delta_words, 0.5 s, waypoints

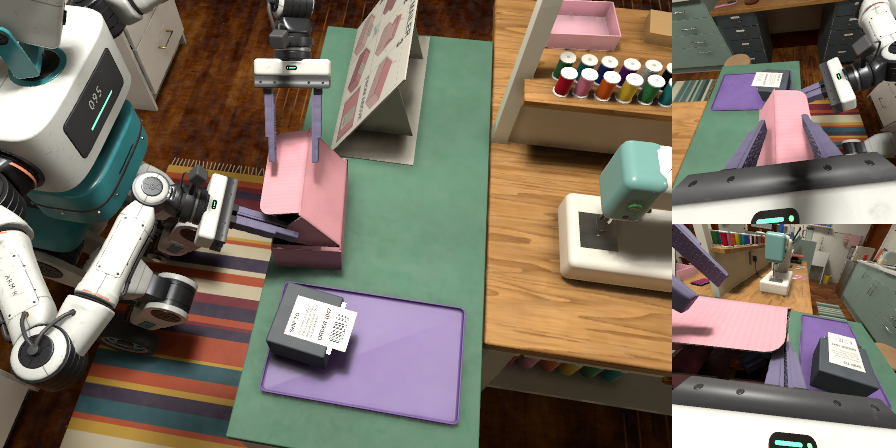R -105 891 489, 90 43 -8, -9 1 -100, 2. L -95 795 596, -3 71 -70, -100 0 4, 66. Base. Camera 1016, -2 87 49, 100 2 0

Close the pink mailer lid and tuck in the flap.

R down 1 tipaway 0 close 2 L left 3 down 22 near 13 cw 1 B500500500
